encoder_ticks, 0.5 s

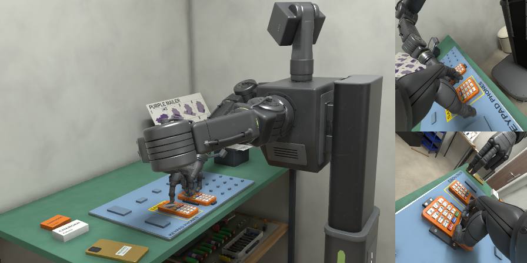R joints 89 18 -114 106 83 -30 -1, 387 82 27, -1 0 -100, -1 100 0, 9, tips 14 24 91, 15 55 92, 6 36 62, -8 33 55, -18 32 49. L joints 107 85 -123 131 112 -52 -57, 330 230 93, 0 0 -100, 0 100 0, 67, tips 13 1 104, 20 -79 106, 6 -79 106, -8 -34 56, -18 -33 50. Torso joints 729. Base. Camera -352 1107 545, 56 -80 -23, -82 -57 -3
3064,2258,747,3258,2994,1711,2032,9,14,24,91,15,55,92,6,36,62,-8,33,55,-18,32,49,3267,3010,651,3540,3317,1452,1402,67,13,1,104,20,-79,106,6,-79,106,-8,-34,56,-18,-33,50,729,0,0,2048

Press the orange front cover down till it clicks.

3106,2309,770,3311,3041,1682,2008,26,12,11,91,13,67,91,6,36,62,-8,34,56,-17,32,49,3266,3008,650,3540,3316,1453,1402,67,13,1,104,20,-79,106,6,-79,106,-8,-34,55,-18,-33,50,729,0,0,2048
